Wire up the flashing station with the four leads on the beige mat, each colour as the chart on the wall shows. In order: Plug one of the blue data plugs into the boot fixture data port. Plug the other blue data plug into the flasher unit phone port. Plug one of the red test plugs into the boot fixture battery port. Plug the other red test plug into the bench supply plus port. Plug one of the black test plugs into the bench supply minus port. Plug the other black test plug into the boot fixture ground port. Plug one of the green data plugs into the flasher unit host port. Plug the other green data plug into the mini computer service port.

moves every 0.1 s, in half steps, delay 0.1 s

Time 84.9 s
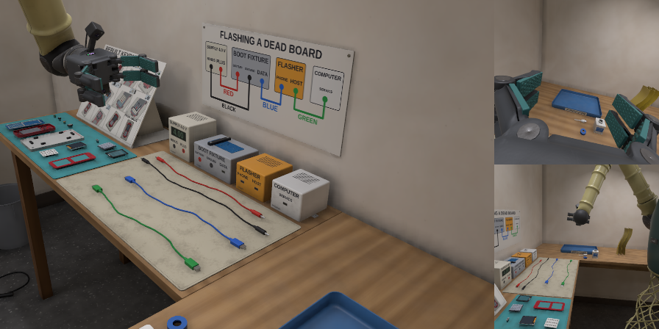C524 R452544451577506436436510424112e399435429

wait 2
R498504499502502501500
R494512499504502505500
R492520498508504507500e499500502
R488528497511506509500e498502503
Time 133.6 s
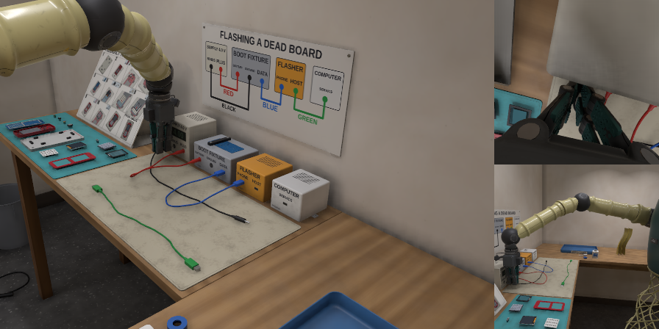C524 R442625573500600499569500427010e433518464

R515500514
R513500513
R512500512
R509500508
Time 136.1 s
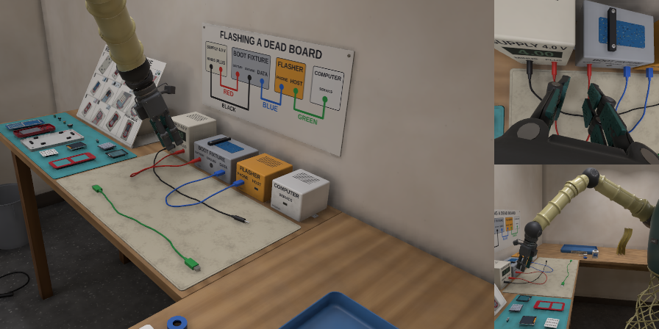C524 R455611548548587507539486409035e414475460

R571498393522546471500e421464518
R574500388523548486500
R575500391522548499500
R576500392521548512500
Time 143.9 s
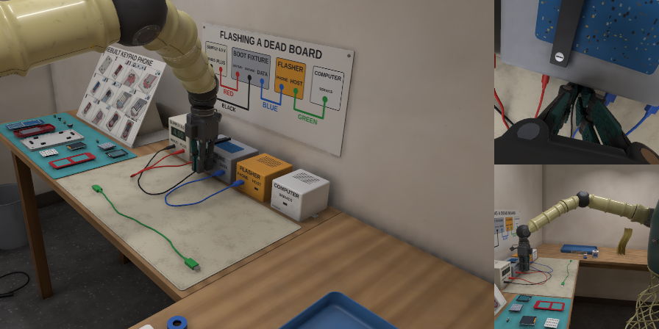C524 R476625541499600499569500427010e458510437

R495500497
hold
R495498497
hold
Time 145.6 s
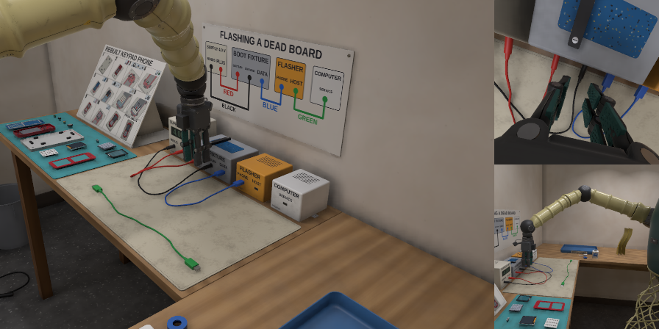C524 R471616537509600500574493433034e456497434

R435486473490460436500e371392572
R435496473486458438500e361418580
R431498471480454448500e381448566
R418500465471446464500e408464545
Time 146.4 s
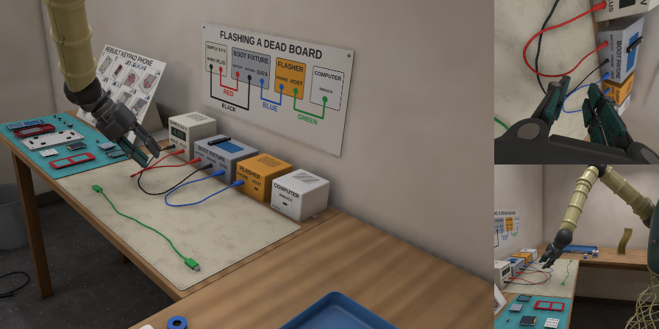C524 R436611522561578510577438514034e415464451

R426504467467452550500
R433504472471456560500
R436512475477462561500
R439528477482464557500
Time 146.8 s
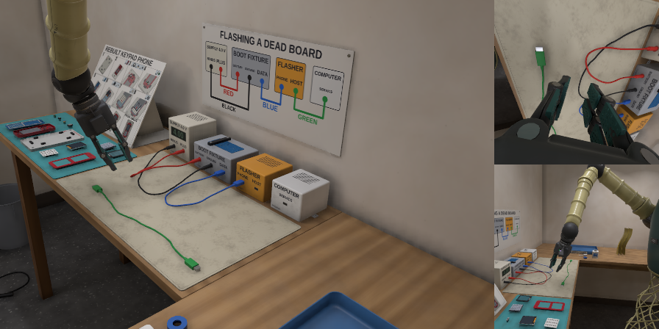C524 R420612515527596506581474553034e438469435

R451540480488470544500
R474542489493482524500
R488534497496490511500
R495518501
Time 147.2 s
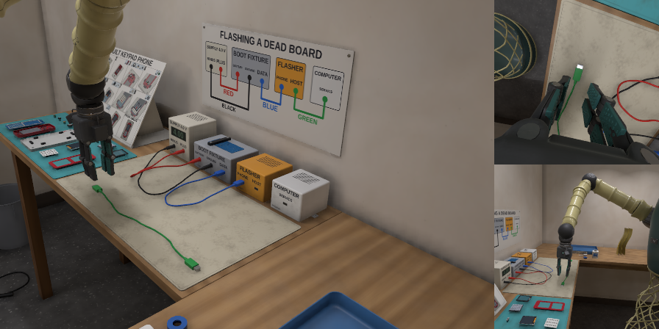C524 R412619512502600500574498568034e450481431

hold
hold
hold
R498516499500500500493
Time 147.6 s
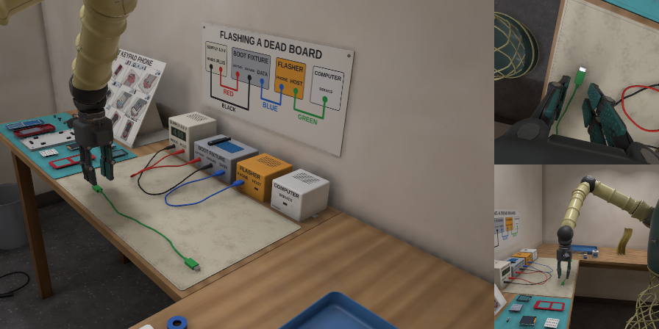C524 R411621512500600499572500569034e451484431

R499532497
R501538498
R500536500
R498530499
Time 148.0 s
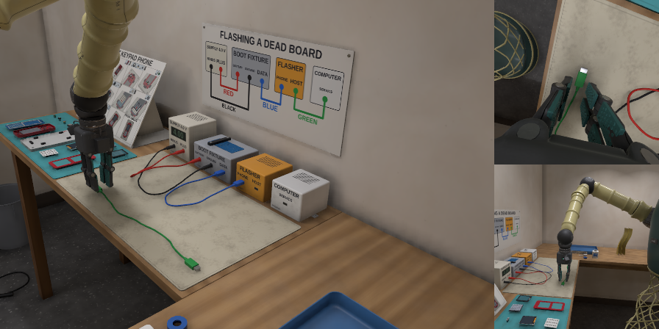C524 R412626512500600499572500569027e452487433

R498522499
hold
hold
R500504500500502500473
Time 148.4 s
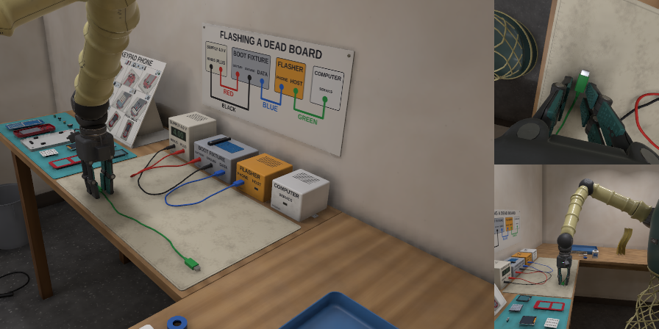C524 R411631511500600499572500569027e451490435

hold
R500504500
hold
hold
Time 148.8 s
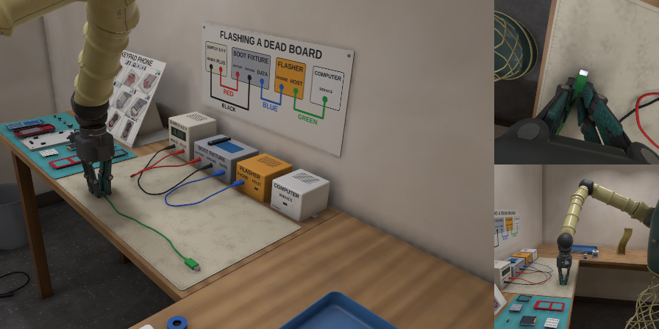C524 R411631511500600499573500569015e451490435

hold
R500480500
R503458499502504501500
R509434496502522501500e497454470
R520426493500542500500
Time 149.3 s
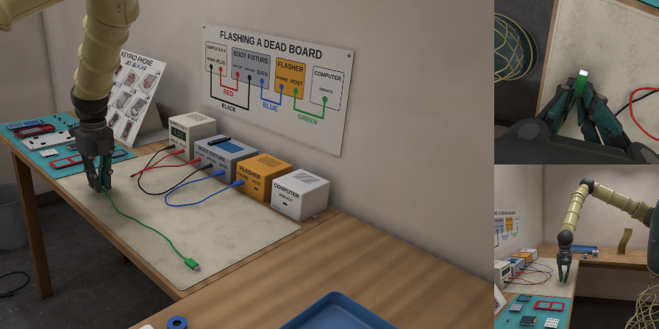C524 R412623511500600500577500563015e451484431

R541444490498556499500
R560470485498562499500
R570488484499566502500
R569494483500566500500
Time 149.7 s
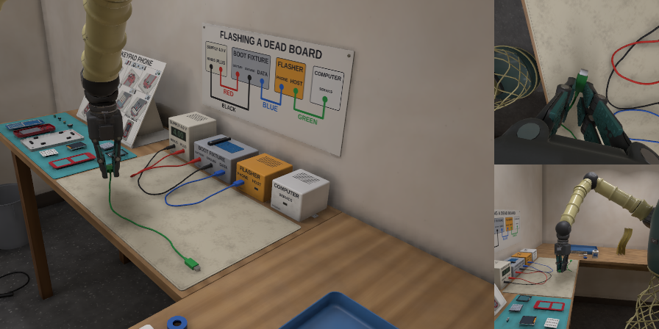C524 R422615509500600500596500529015e452477425

R563498484500566500500
R560500485500566500500e497480486
R563500484500566500500
R567500482500566500500
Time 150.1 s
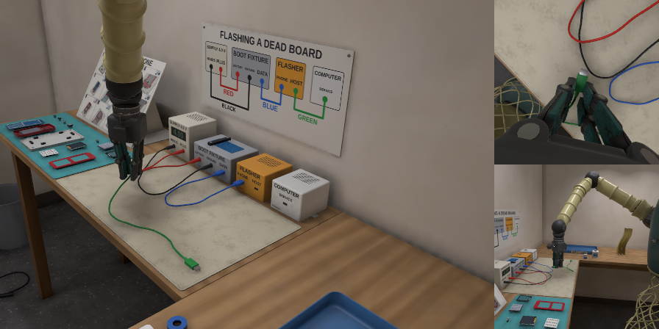C524 R436615505500600500598500479015e453474420

R574498481500566500500
R580498480498564499500
R593498477499552497500
R605500472499534497500
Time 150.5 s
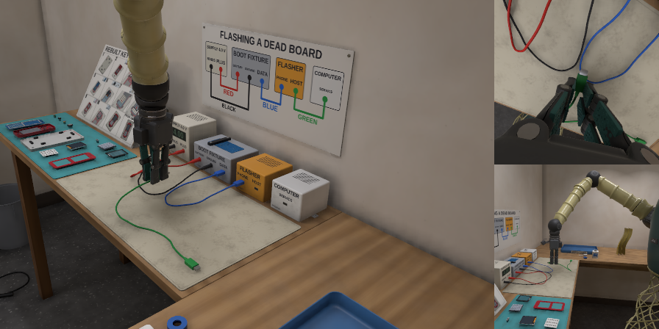C524 R455615500500600500574500433015e455473414

R615500471500518500500e534520455
R621502470e538530453
R621508470e540538456
R614518477e537546469
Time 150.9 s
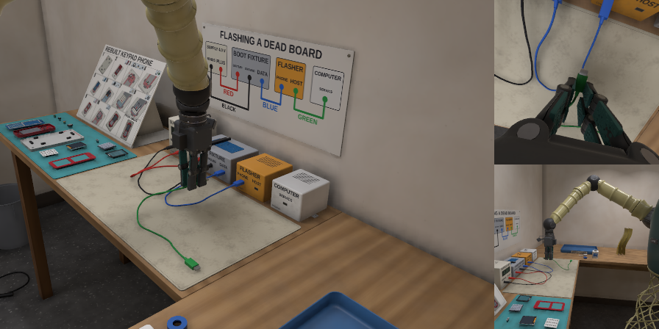C524 R481615494499600500568500427015e464479404

R583536494e525548497
R549552508
R526542518
R516520519
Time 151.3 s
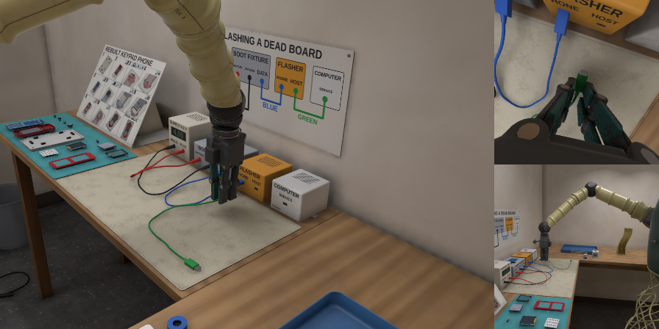C524 R494623494499600499568500427015e468488404

R509504512
R505500508
hold
hold
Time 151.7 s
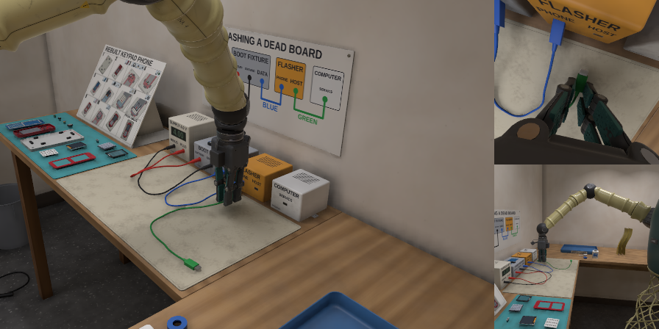C524 R496625496500600500569500427015e468491407

R500498500
hold
hold
hold
R515498514
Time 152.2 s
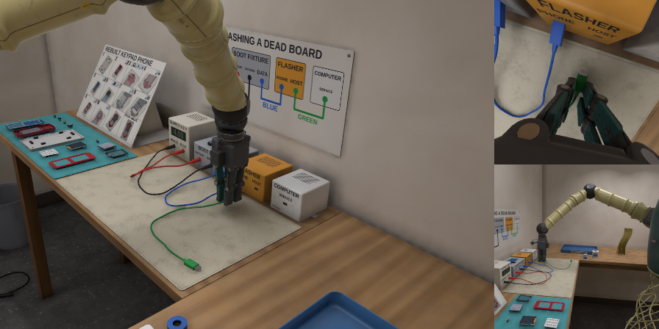C524 R496625496500600500569500427015e468491407

R531498526
R538500530
R533502527
R523498523
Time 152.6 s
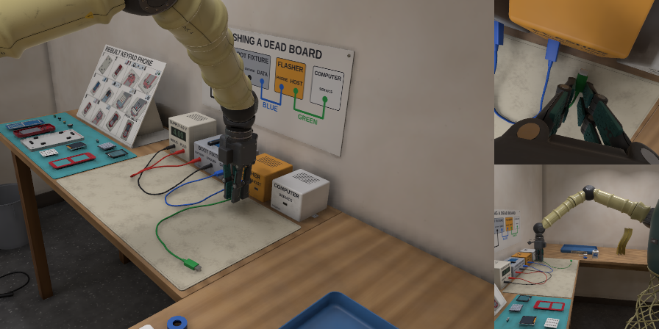C524 R503625501500600499569500427015e469497411

R516500516
R512498514
R512500512
R508498510
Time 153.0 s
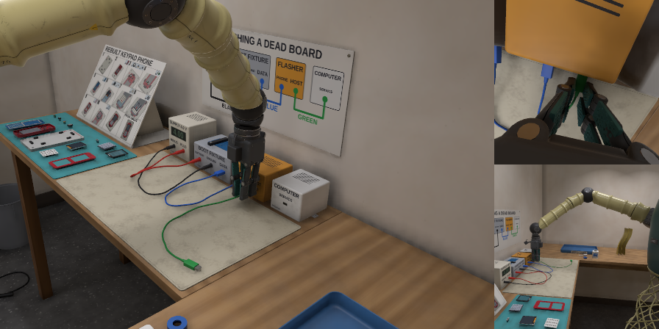C524 R506625505500600499569500427015e469500413

hold
hold
R511498509
R515498514
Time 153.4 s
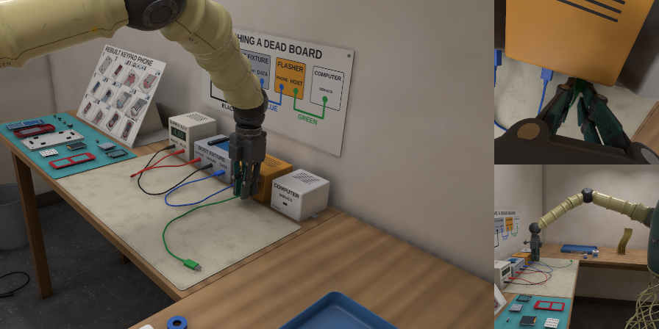C524 R506625505499600499569499427015e469500413

R515498514
hold
hold
R502498504
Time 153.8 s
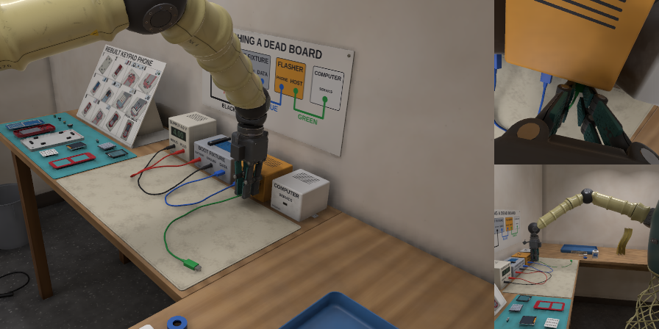C524 R507625506499600498569500427015e469502414

R497498498
hold
R497496498
hold
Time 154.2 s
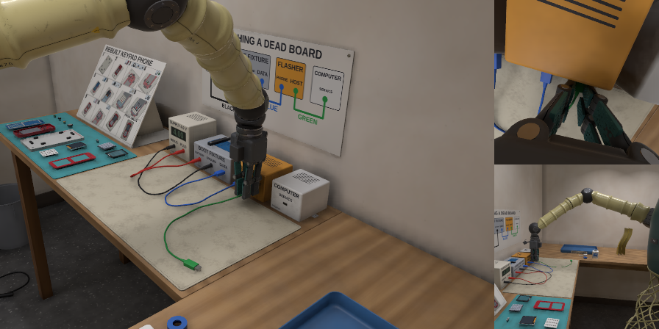C524 R507625506500600500568500427015e469500413

hold
R497496498500500500519
hold
hold
hold
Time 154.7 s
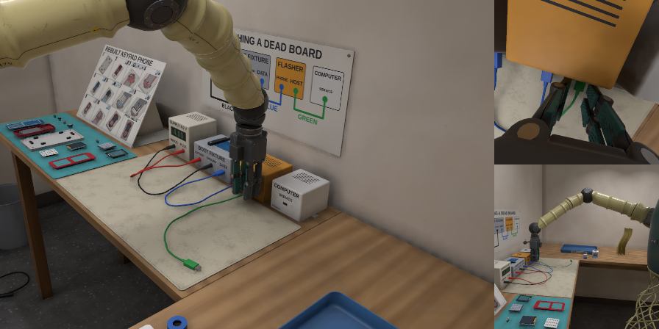C524 R507625505500600499568500427034e469500413

R497488498
R492466493
R484448481499506490500e482436487
R473438463497518475500e456394499
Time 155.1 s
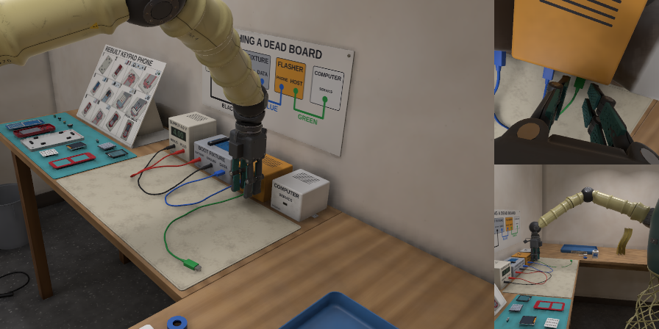C524 R507622505500600500568500427034e469498411

R468446453495526462500e428374522
R470468449495528455500e411386551
R477486449494528452500e407412566
R480496448496526453500e416438566
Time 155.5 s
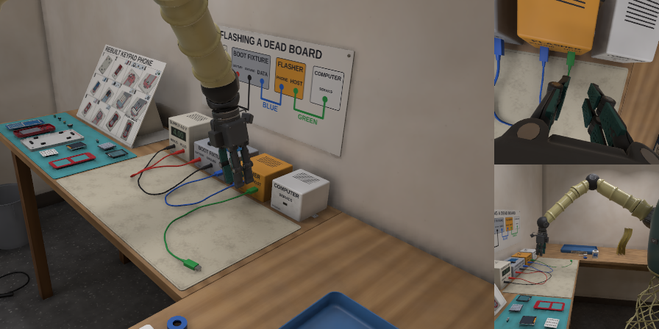C524 R500611494529596494550480416034e451470419

R479500450498526452500e416456571
R476498446503530455500e419468573
R467498434513538463500e441472544
R461498418520546470500e457474521
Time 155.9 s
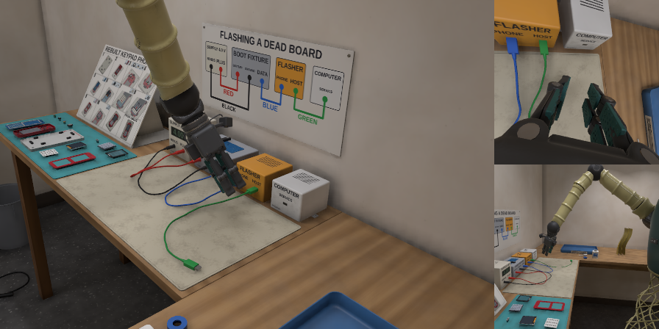C524 R496610482556582487522469407034e435461430

R458502403528552484500e476470493
R453502400534556497500e501464456
R457500409535552516500e536466409
R464502425532542533500e560472373
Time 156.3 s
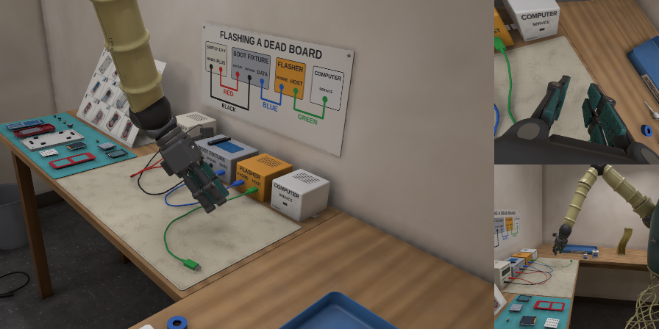C524 R486610461557580482482491402034e435454421

R471504436529534545500e560478366
R471504440527530551500e560488361
R469508446526530553500e569508355
R471524448524528549500e572532368
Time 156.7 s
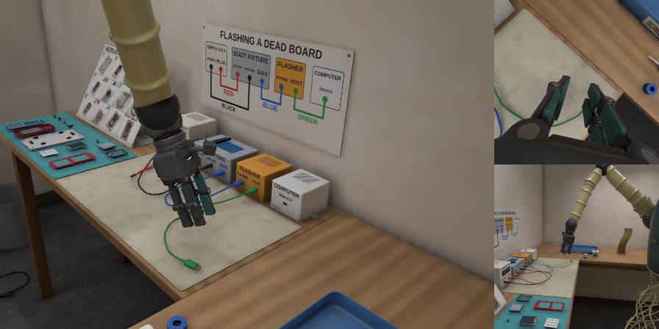C524 R480611449529595489461501408034e444451400

R479540457517524538500e564544401
R488544477510516522500e544542454
R495534492504508509500e523528493
R497516501e511514502
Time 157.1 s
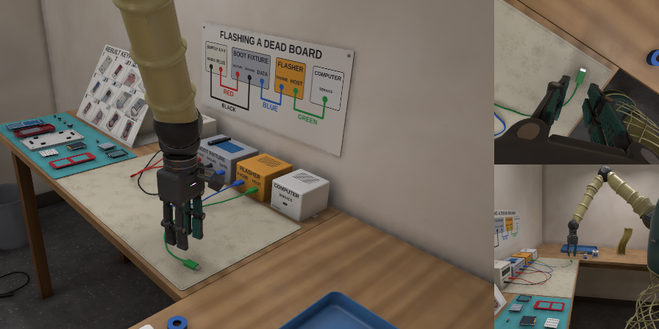C524 R476618440501600500445500416034e456458381

R497502501e503504499
hold
hold
R496516502500500500493
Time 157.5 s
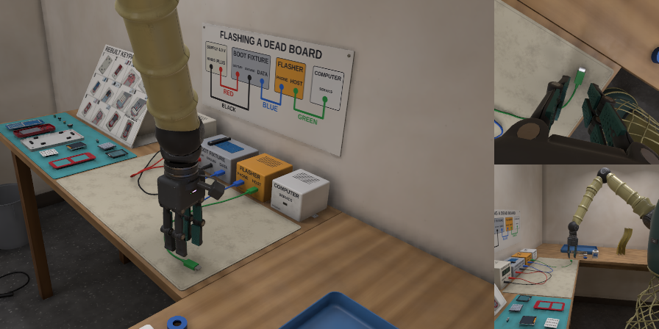C524 R475620439500600500444500417034e458459380

R495532501
R496540502
R499536502
R497530501
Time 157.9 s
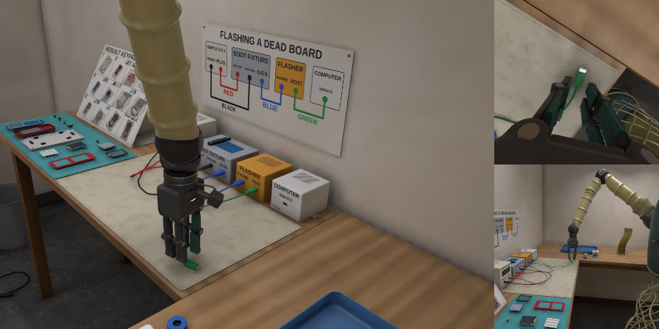C524 R475627440500600500444500417027e460464386

R498520499
R500510500
hold
R500504500500500500473
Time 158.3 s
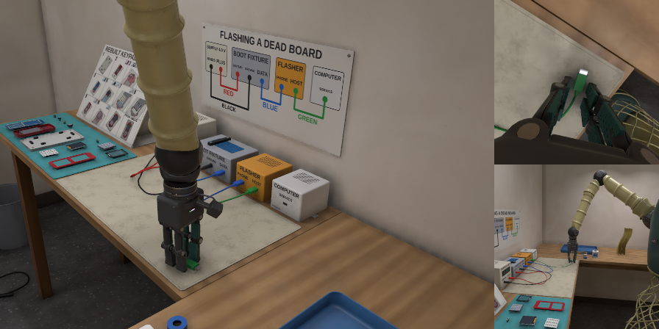C524 R474630440500600500444500417027e460465388

hold
hold
hold
hold
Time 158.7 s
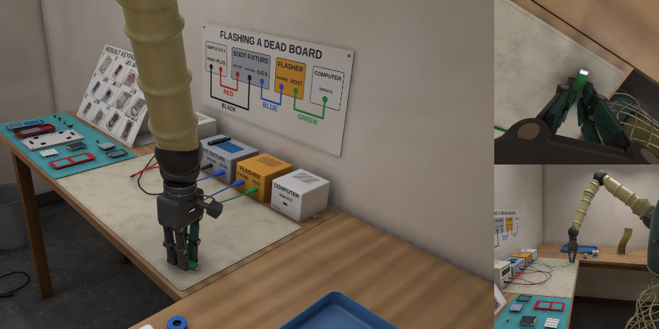C524 R474631440500600499444499417015e460465389

hold
R501478503
R502452504501494498500
R512426512501474498500
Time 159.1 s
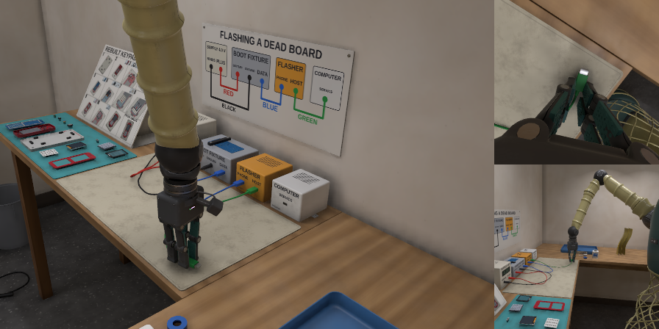C524 R475626440501600500446500416015e459462385

R523420523500454500500
R543444542499440502500
R558476556497432501500
R562494560498428499500
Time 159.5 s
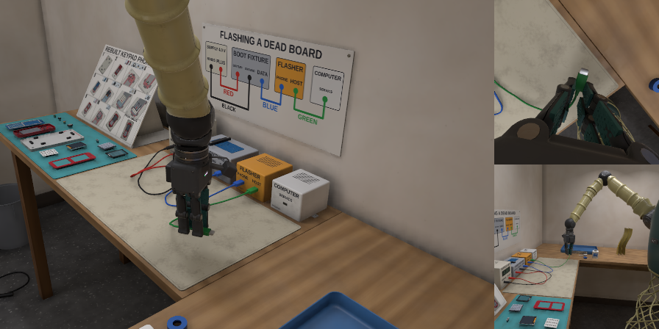C524 R481614447500600500478500402015e461463373

R558498558501428498500
R558498558503428499500
R560500559501430498500
R568506566501430498500
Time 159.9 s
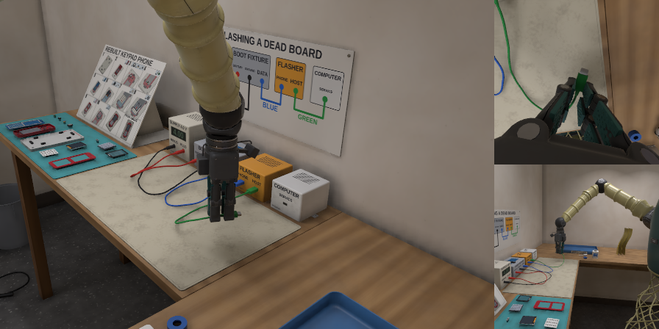C524 R495614459500600499532499405015e470477371

R568512569501434498500e522558541
R558534558501454498500
R545552546501476498500
R533546534
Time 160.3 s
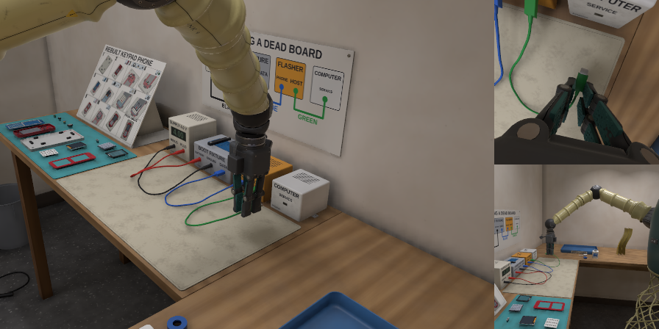C524 R508619473500600499567499425015e475490380

R523528523
R512510514
R507502509
R504500505
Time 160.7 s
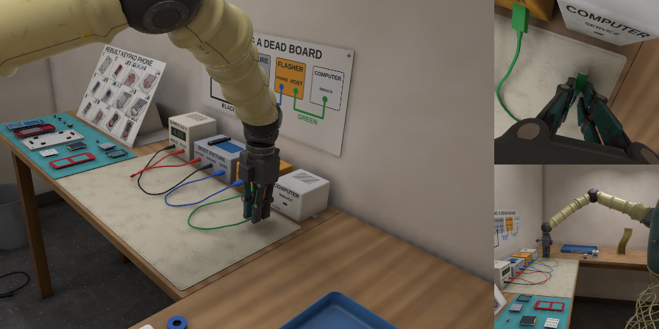C524 R513625477500600500568500427015e477497386

R501500503500498500500
hold
hold
hold
hold
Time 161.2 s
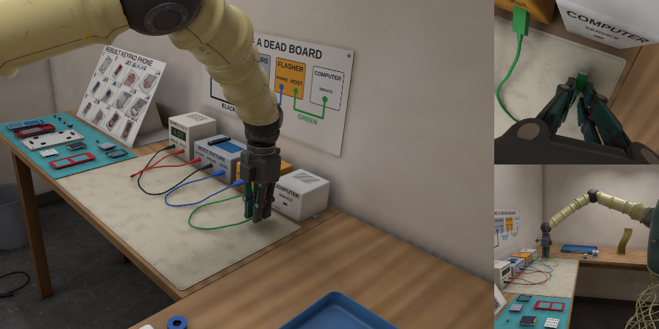C524 R514625478500600500569500427015e477498387

hold
R497498501
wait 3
R516498512
R532498524
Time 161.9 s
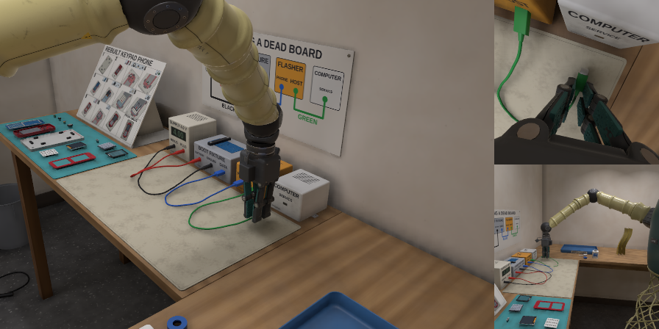C524 R513625478500600500569500427015e477498387

R534500529
R531502526
R524498522
R516498516
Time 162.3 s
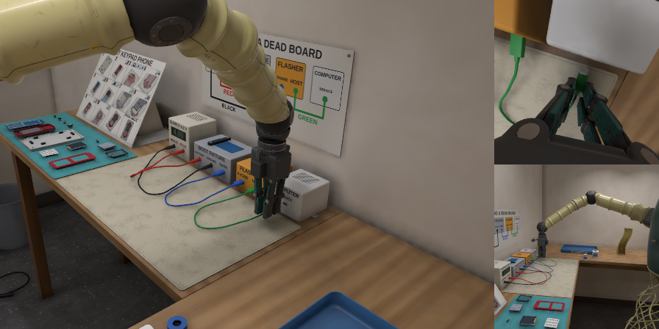C524 R520625483500600499569500427015e477502392

R512498514
R512500512
hold
hold
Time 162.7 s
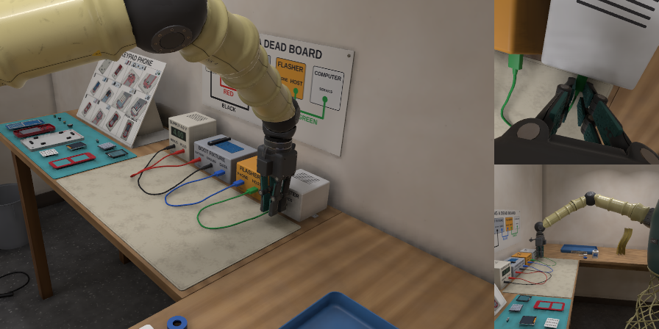C524 R523625486500600499569499427015e477505395

R504498505
hold
hold
R508498510
R512496514
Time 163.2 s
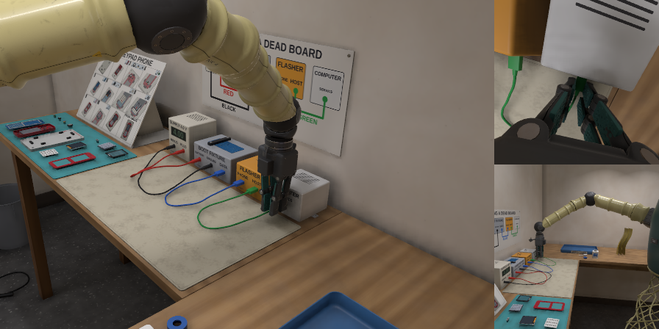C524 R524625486500600499569499427015e477505395

R512496514
hold
hold
R501496503
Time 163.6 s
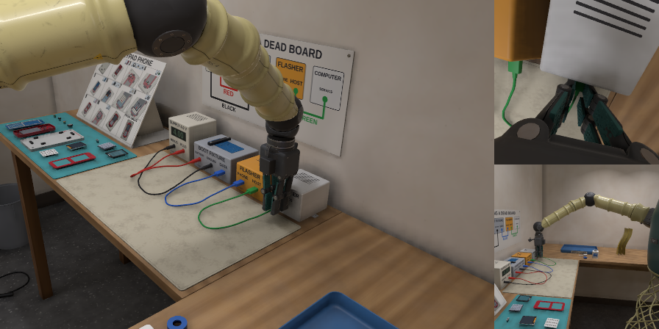C524 R525625487499600498569499427015e477506397

R497496498
R495496497
hold
hold
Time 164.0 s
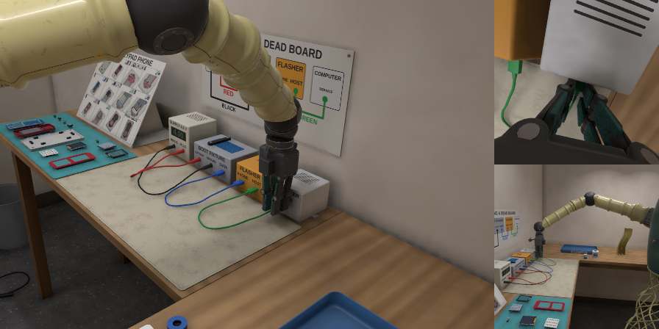C524 R524625487500600499569499427015e477505395

R496496500500500500519
hold
hold
hold
R497490498
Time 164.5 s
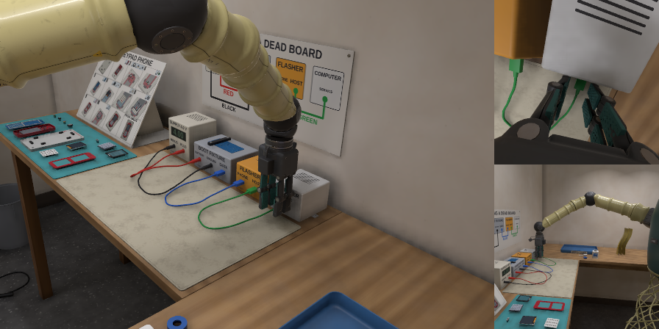C524 R524624486500600499569499427034e477505395

R493472496
R485450491502500497500
R473436486503500490500e486434468
R457430481505500480540e482420452
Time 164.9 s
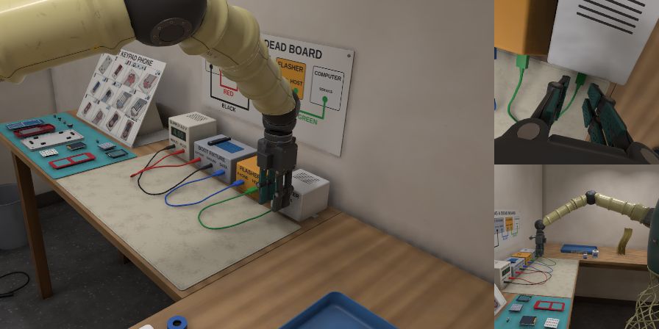C524 R523619485501600500569499427034e476500392

R440432480508500467540e478414443
R429444478511500458540e464400460
R425456478512500456532
R419464479511500458500
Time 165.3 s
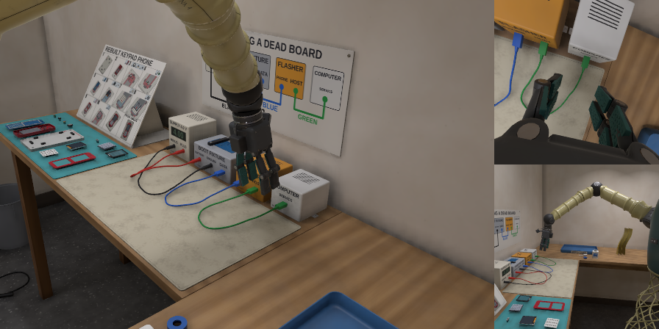C524 R509605480528596508567487427079e468475382

R418466481510502457500e433404534
R425470481509502461500
R434474481509500470500
R448480485506500478500
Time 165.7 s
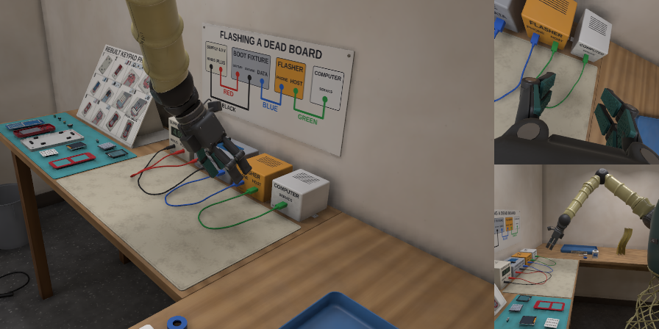C524 R492598476555582516561474425080e456459387

R462484489504502486500
R477492496
R491496499499500497500
hold
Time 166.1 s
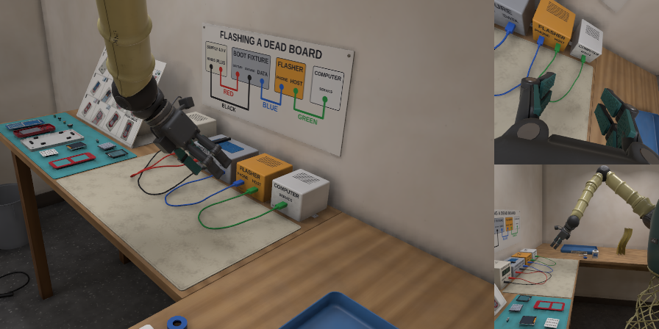C524 R486595474562577518558471424080e455457387

hold
hold
hold
R498500499
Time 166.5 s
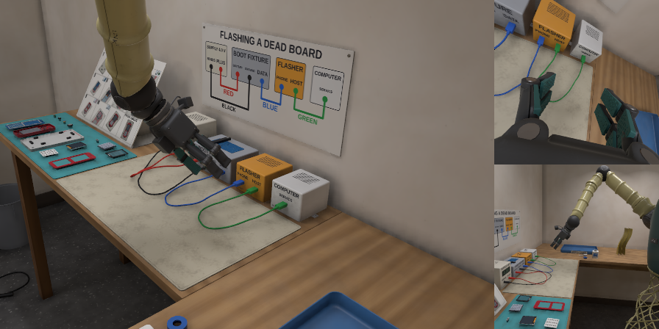C524 R486595474562576518558470424080e455457387

hold
hold
hold
hold
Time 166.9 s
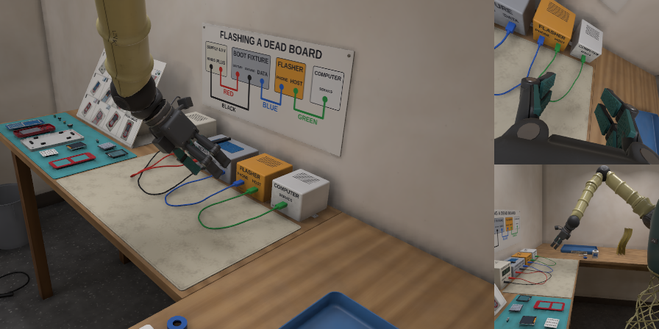C524 R485595474562576518558470424080e455457387

hold
